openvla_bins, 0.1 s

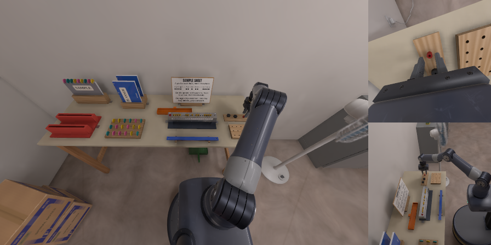R 453 -63 909, 0 62 78, -1 78 -62, 29. Base. Head 0 52. Camera 723, 0 -61 -79

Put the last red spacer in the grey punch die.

128 128 128 128 128 128 68 128 128 128 128 128
